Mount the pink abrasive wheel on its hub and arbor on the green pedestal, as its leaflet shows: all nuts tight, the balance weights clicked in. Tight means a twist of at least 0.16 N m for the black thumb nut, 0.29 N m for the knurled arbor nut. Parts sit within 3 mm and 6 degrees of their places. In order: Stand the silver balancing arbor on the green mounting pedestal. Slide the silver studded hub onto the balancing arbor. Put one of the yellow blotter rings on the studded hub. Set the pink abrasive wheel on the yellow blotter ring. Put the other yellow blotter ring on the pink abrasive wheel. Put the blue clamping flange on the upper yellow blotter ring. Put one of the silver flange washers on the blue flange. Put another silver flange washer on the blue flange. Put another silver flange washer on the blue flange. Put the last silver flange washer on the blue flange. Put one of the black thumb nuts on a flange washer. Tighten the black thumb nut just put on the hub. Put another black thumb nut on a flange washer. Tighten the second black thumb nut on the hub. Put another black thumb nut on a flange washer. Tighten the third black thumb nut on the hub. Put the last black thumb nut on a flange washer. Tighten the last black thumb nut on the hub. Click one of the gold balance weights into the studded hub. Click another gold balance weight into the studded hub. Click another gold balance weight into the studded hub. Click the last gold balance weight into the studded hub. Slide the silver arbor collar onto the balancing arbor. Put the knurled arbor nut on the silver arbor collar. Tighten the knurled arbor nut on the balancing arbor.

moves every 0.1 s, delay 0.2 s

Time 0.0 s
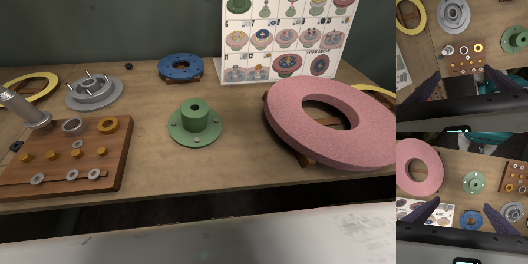C554 R516508322500600500400500491128e561468268 L424519290500600500600500510128e391478228 E495554

hold
E509497
E533489
E566478
E598467
E621459
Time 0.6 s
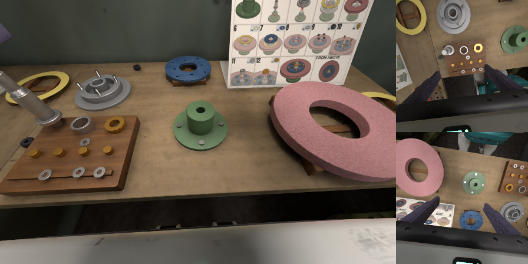C553 R523509320500600500400500498128e564468263 L429520296500600500600500502128e391478236 E499553

E631455
E627457
E607464
E575474
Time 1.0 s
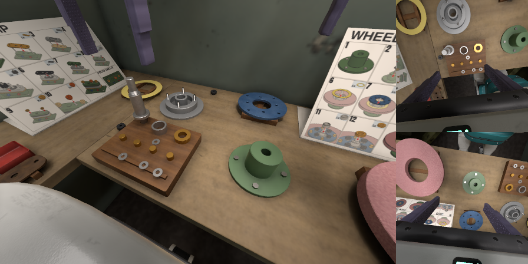C543 R565513295500600500412500548128e572472225 L471523321500600500588500452128e408482288 E529542

hold
hold
hold
hold
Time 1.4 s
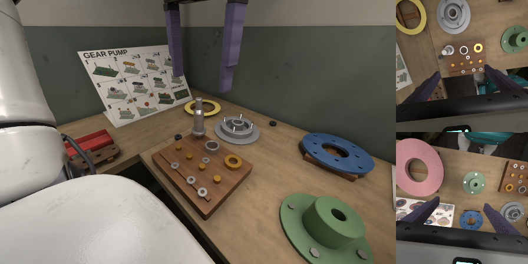C536 R583515271500600500432500573128e567474202 L502526325500600500568500427128e432484314 E547536

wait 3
E496501
E479501
E454502
E424503
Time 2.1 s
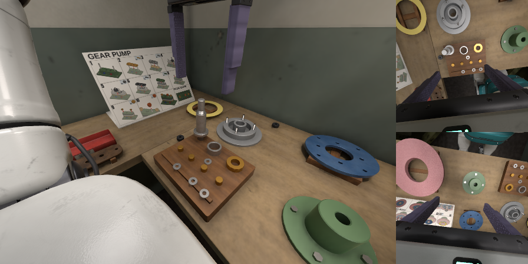C536 R583515271500600500432500573128e567474202 L502526325500600500568500427128e432485314 E547536

E396505
E371506
E353506
E343506
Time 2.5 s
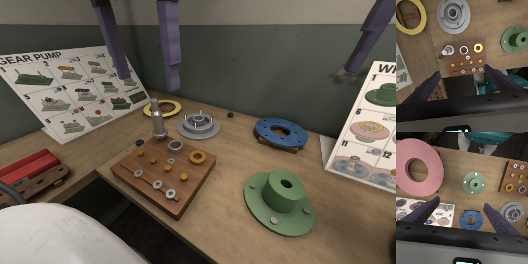C537 R563515296500600500411500546128e572474227 L469525319500600500589500454128e407484285 E527537

E340506
E345506
E357506
E376506
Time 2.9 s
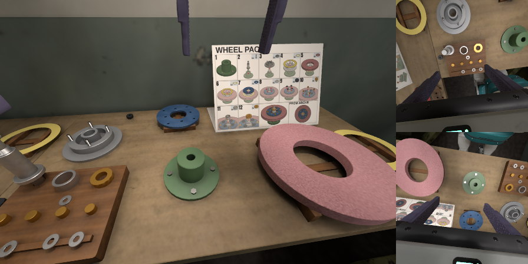C539 R505514321500600500402500479128e556473272 L417525278500600500598500522128e392484212 E488538

E401504
E431503
hold
hold
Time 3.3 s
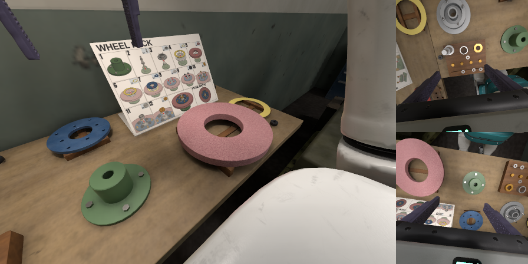C540 R457514310500600500427500432128e526473294 L403524229500600500573500568128e415483159 E457540

hold
hold
hold
hold
hold
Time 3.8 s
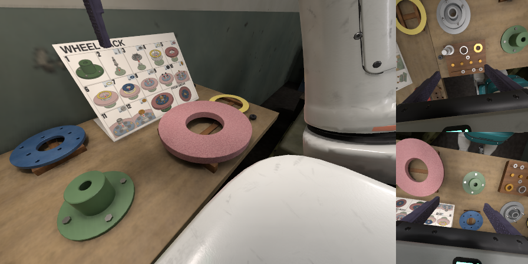C540 R450514306500600500433500426128e520473296 L404524220500600500567500575128e421483152 E452540

E504501
E523508
E554518
E588529
E611537
E619539
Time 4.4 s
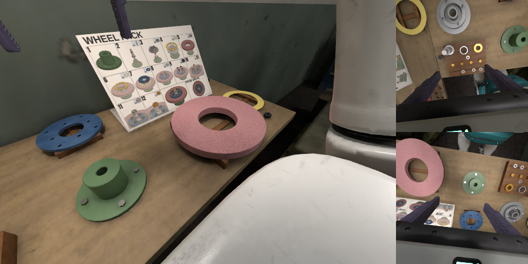C543 R461513312500600500423500436128e529472293 L404523234500600500576500565128e411482164 E460543

E608536
E580527
E546515
hold
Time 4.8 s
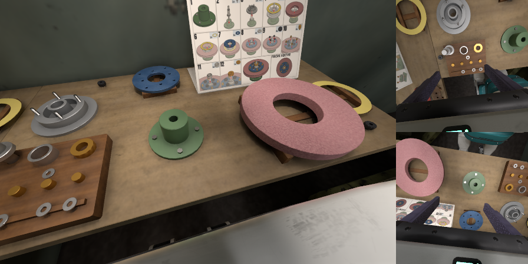C552 R506509323500600500402500480128e556468274 L418520281500600500598500521128e391479215 E488552

hold
hold
hold
hold
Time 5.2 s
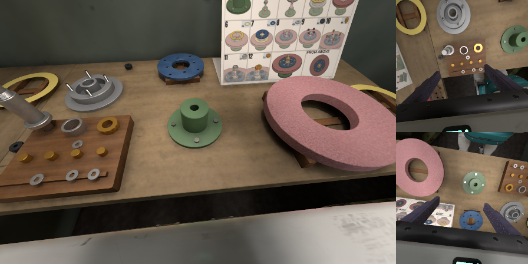C554 R516508322500600500400500491128e561468268 L424519290500600500600500510128e391478228 E495554

hold
R500499500 L500499500
R500495500e500495500 L500495500e500495500
R500490500e500489500 L500490500e500489500
R500484500e500483500 L500484500e500484500
R500479500e500481500 L500479500e500480500
R500475500e498480501 L500475500e502478500
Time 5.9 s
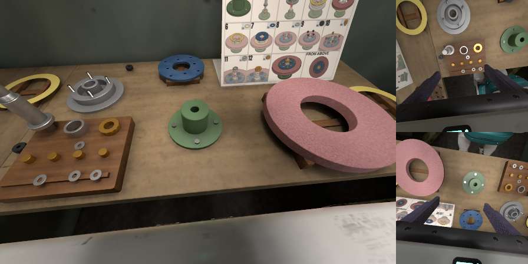C554 R516508322500600500400500491128e561468268 L424519290500600500600500510128e391478228 E495554

R500476500e498480501 L500476500e502479500
R500479500e500480500 L500479500e500480500
R500481500e500480500 L500481500e500480500
R500480500e500480500 L500481500e500480500
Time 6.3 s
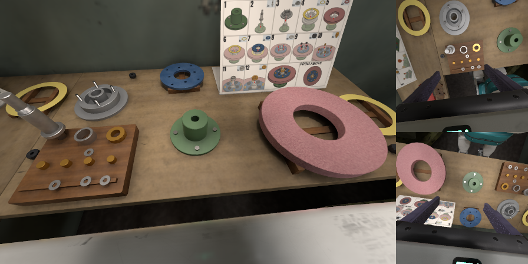C554 R516507322500600500400500491128e560468268 L424517290500600500600500510128e391477228 E495554

R500480500e500480500 L500480500e500480500
R500480500e500480500 L500479500e500480500
R500480500e500480500 L500480500e500480500
R500480500e500480500 L500481500e500480500
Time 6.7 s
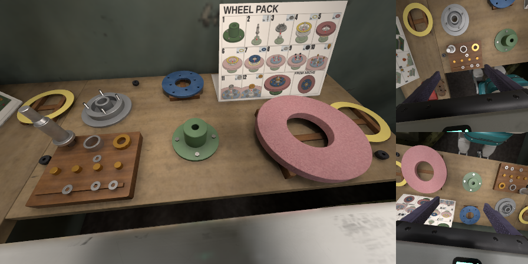C554 R516507322500600500400500491128e560468268 L424517290500600500600500510128e391477228 E495554

R500481500e500480500 L500481500e499481500
R500481500e500480500 L500481500e499481500
R500481500e501480500 L500481500e500480500
R500480500e500480500 L500480500e500480500
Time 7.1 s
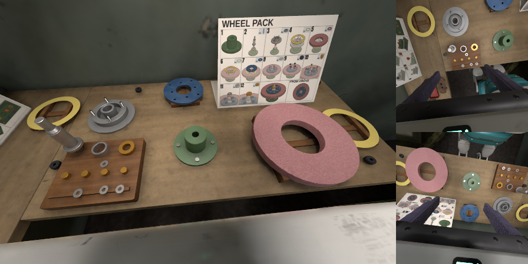C554 R516507322500600500400500491128e560468268 L424517290500600500600500510128e391477228 E495554

R500481500e500480500 L500481500e500480500
R500484500e502480499 L500484500e498481499
R500490500e503483499 L500489500e497485499
R500495500
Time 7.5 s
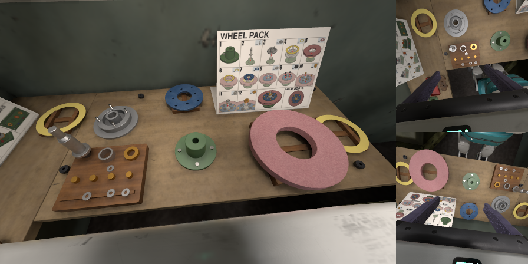C554 R516507322500600500400500491128e560468268 L424518290500600500600500510128e391477228 E495554

hold
hold
R500500500
hold
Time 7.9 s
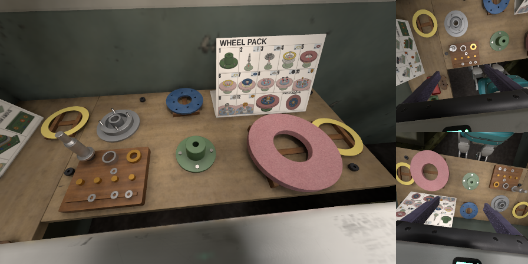C554 R516508322500600500400500491128e561468268 L424519290500600500600500510128e390478228 E495554

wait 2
L498499499500499500500
L496499498501498499500
L494499497501497498500e496502492
L492499496501496498500e497501489
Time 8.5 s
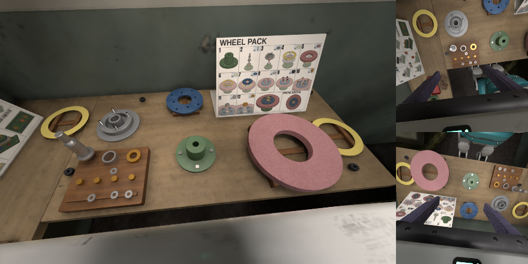C554 R516508322500600500400500491128e561468268 L424519290500600500599500510128e390478228 E495554

L491499495502495498500e495503487
L490500494503495497500e494505485
L489500494503494496500e493506483
L488500492502493495500e492508483
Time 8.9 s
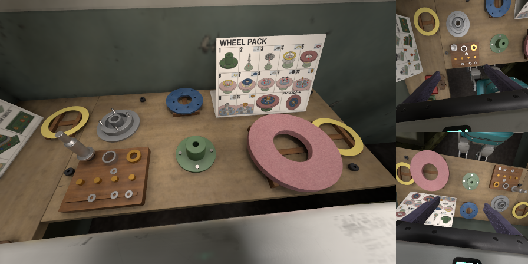C554 R516509322500600500400500491128e561468268 L420519288503600503599497516128e388479223 E495554

L487501492502492494500e492510481
L486502492503492494500e491512480
L487503491503492493500e490514479
L488505490503493492500e490516479
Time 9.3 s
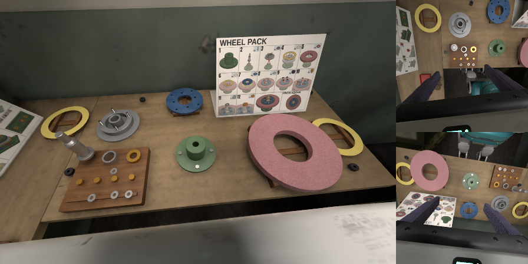C554 R516508322500600500400500491128e561468268 L415519285510599508596488527128e385483215 E495554

L489506491503493491500e489518479
L491507492503493489500e489520481
L494509492503494489500e489523482
L496510494502494488500e489525485
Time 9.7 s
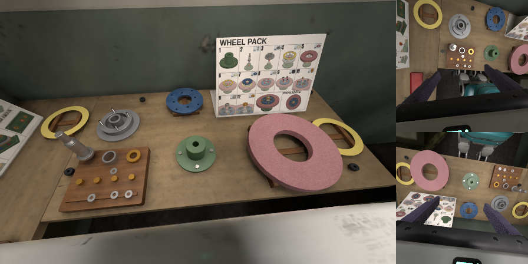C554 R516508322500600500400500491128e561468268 L409521281522596515589474537128e380490206 E495554

L499511495502495487500e489527488
L503511497502497487500e489528490
L507511498502498487500e489529494
L510511499501500487500e489530498
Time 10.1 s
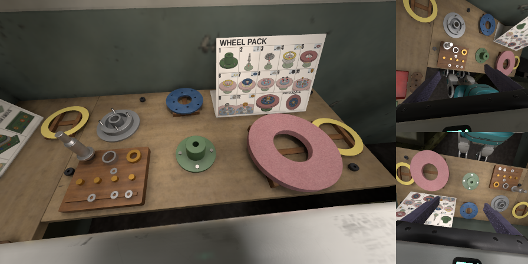C554 R516508322500600500400500491128e561468268 L408525278539590522579456543128e374502199 E495554

L515511501501501487500e490529502
L519510503500503487500e490528507
L522508503500504487500e490529513
L525506503499505488500e491527515
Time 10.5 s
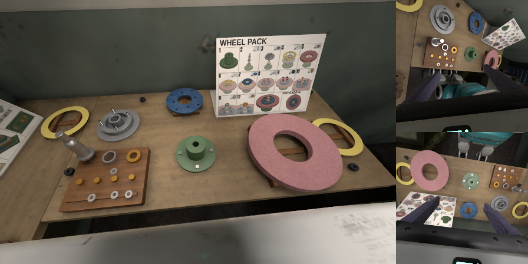C554 R516508322500600500400500491128e561468268 L412530278556579525567439542128e370516197 E495554

L528504503499507490500e492522519
L531503502499508491500e493519522
L532502501499509493500e494515524
L531503500499510495500e495511526
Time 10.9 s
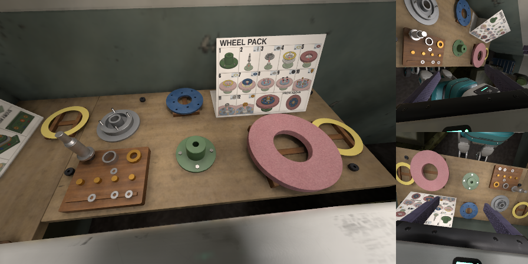C554 R516509322500600500400500491128e561468268 L423534280572567519558428537128e366528204 E495554

L529504500498510498500
L527506500498509501500e498505531
Re501499500 L523508501499509504500e500498528
L519511502500509507500e502493528
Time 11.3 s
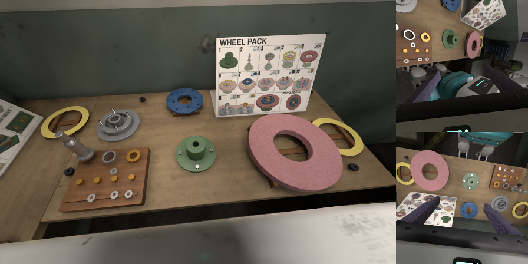C554 R516508322500600500400500491128e561468268 L437535280578562506557424531128e364533216 E495554

L517513504501510511500e504486531
L512514506501509512500e505482528
L507514507502507513500e506482524
L503514506502506515500e507480522
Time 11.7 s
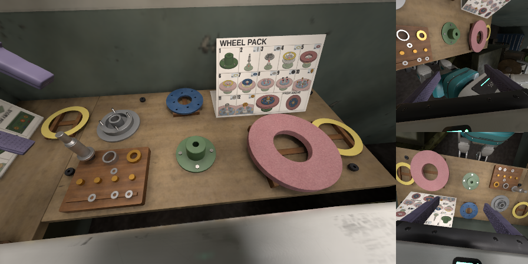C554 R516508322500600500400500491128e561468268 L446540281571570495569431522128e364530229 E495554

L500513506502505516500e508476518
L497512508503503516500e509476515
L494510508503502516500e509477512
L492508507503502515500e510476509
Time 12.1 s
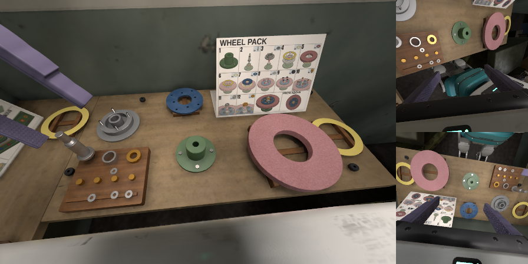C554 R516508322500600500400500491128e561468268 L448546284553584490584448513128e368521239 E495554

L491506507503501514500e510477506
L489504507503500514500e510477504
L488502507503500514500e510478503
L488501507503500512500e510480501
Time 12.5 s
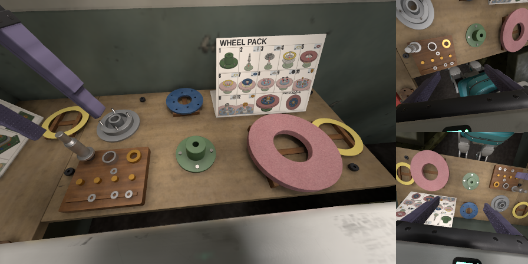C554 R516508322500600500400500491128e561468268 L445550287532595493595469509128e372510244 E495554

L488501506503499511500e509482499
L489499505502499510500e508484499
L490499504502499508500e508486499
L491499503502499507500e505490498
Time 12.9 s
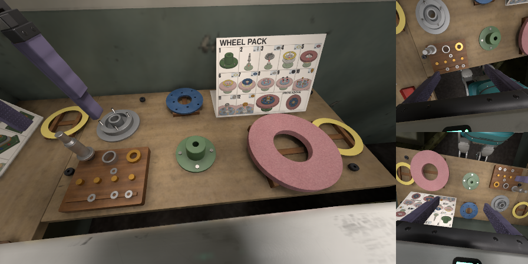C554 R516508322500600500400500491128e561468268 L440550290513599497599487508128e376501244 E495554

L493498502502499505500e504492498
L495499502501499504500e504494499
L497499502e503496500
L499500501500500501500
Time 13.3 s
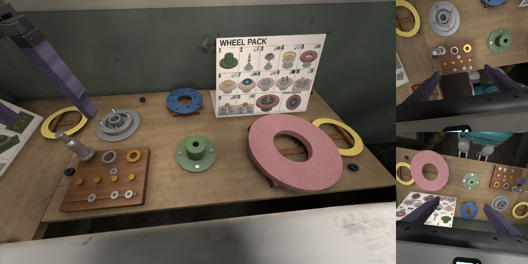C554 R516509322500600500400500491128e561468268 L436550292502600500600498510128e379497243 E495554

L500500500
hold
hold
R511508498500509500500e516500499 L492505503500496500460
